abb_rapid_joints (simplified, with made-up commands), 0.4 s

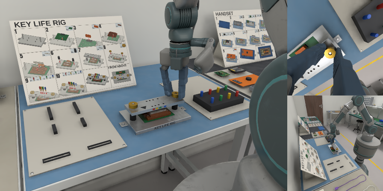R joints -2 36 109 -7 37 -141, 538 -4 65, -5 -7 -100, -53 -84 9, 25. Torso joints 172. Base. Camera -105 198 396, 88 -11 -45, -12 -99 2
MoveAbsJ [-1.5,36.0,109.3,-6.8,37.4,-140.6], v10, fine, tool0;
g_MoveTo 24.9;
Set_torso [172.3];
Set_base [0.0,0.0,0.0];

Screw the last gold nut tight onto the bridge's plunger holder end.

MoveAbsJ [-0.8,36.3,108.6,-0.5,40.0,-94.3], v80, fine, tool0;
g_MoveTo 16.2;
Set_base [0.0,-0.1,0.0];
